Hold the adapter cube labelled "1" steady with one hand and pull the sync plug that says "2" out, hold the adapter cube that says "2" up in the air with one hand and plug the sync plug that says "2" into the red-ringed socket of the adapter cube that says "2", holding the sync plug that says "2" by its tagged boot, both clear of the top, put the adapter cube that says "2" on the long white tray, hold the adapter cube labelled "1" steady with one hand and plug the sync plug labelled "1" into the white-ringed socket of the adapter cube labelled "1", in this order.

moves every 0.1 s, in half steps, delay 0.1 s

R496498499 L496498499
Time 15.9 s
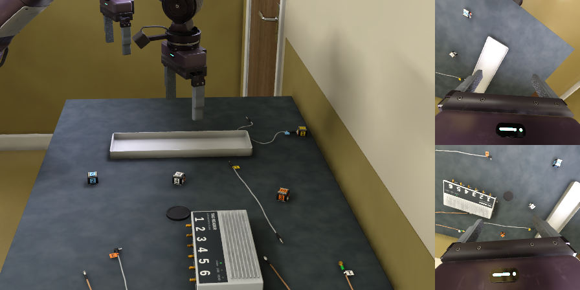C527 R485618528500600500450500587110e444535466 L437616622500600500450500587110e364534641

R498498500
R501496496
R504494491502502498500 L498500502
R509490486503506496500
R513486478503506496500
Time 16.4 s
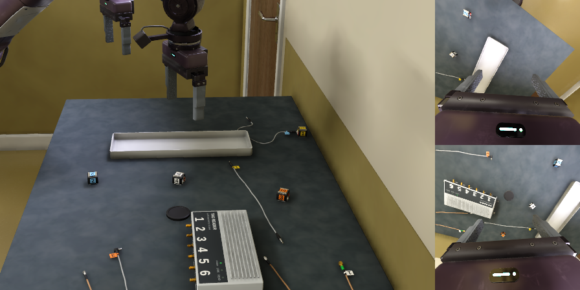C527 R486618528500600501451499587110e444535465 L437616623500600500450500587110e364534641

R518484471505508495500e490498482
R521484466507510495500e484498476
R522482462507510493500e483502472
R523480456507512493500e484506468
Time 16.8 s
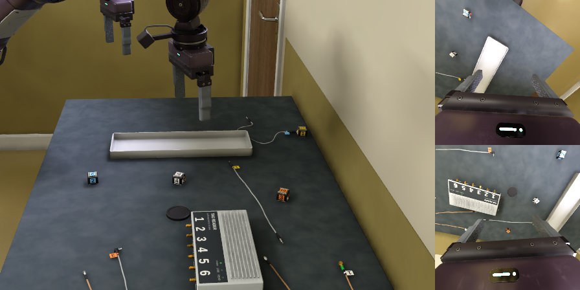C527 R490615522503600505456497590110e441535460 L437616623500600500450500587110e364534641

R524480452509514494500e481508463
R525482448511514494500e479512461
R523484446513514495500e478518459
R522488445515514495500e478524457
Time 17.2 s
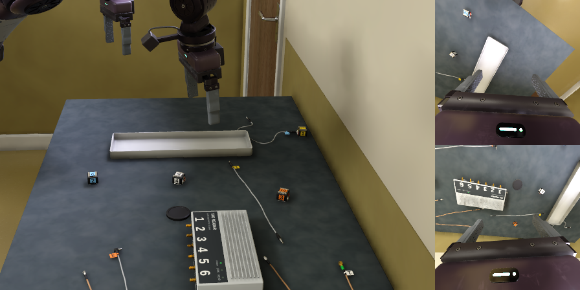C527 R496611511508599512465492593110e436537450 L437616623500600500450500587110e364534641

R520494445515512495500e478528457
R517500448517512495500e480532459
R514504454517512495500e482540459
R512510460519510498500e483546462
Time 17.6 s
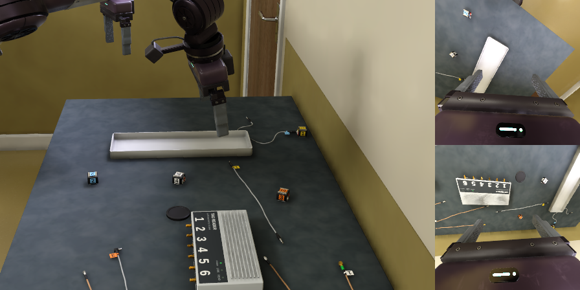C527 R501610499513596523474481595110e430544439 L437616622500600500450500587110e364534641

R510518469521508498500e488552467
R508526481523506499500e492558470
R506530493522504501500
R504532509522500501500
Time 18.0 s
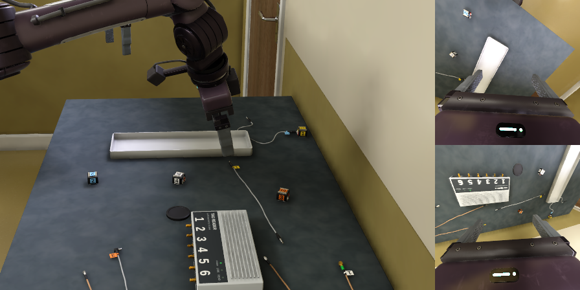C527 R505614492516591538479466592110e427557431 L437616622500600500450500587110e364534641

R503536525522496501500
R502536541521494498500e517572497
R500534557521490498500e525576507
R497528573520486500500e531572517
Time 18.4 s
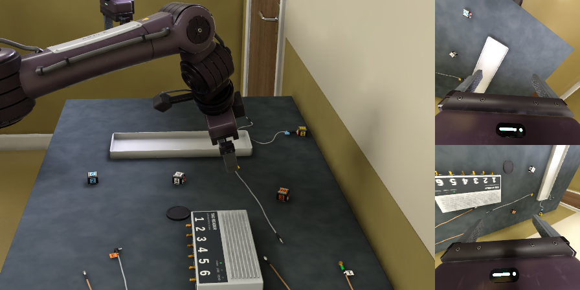C527 R507622497515583553477451584110e428571428 L437616622500600500450500587110e364534641

R493528584518484500500e536566524
R492518596517482497500e542558533
R488514606513482499500e550548543
R484510609508480500500e553536552
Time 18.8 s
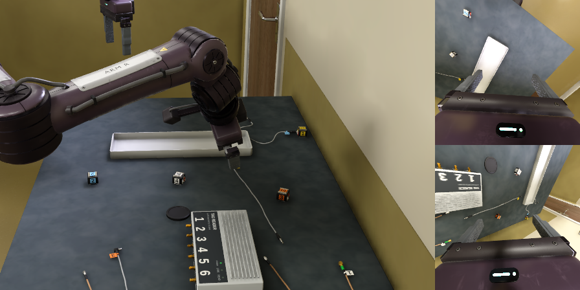C527 R507628515508575566468439573110e435584433 L437616622500600500450500587110e364534641

R477504610506480499500e556526556
R473500609504480501500e551516560
R470498604500480500500e550506563
R468496597496480497500e546492563 L496498499
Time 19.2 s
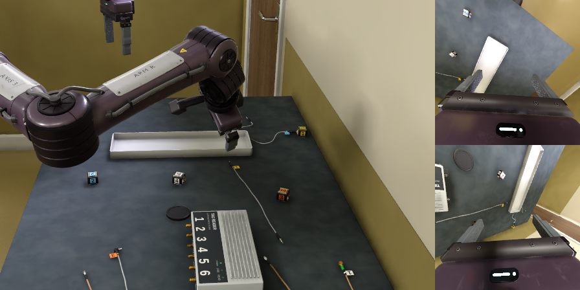C527 R503630540497571570457436564110e446590444 L437616623500600500450500587110e364534641

R467494591493480494500e542482564
R469490583489482492500e542472566
R471488574488484489500e536464563
R475488564488484487500e531460559
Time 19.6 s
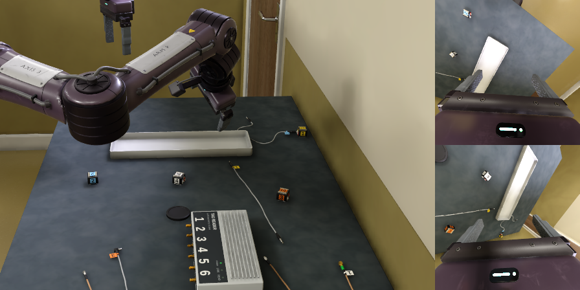C527 R496629560490575565446441560110e456586457 L437616622500600500450500587110e364534641

R477488554486486487500e525456558
R482488545484488487500e521452557
R489486534483490484500e515452554
R494486527483492482500e510452551
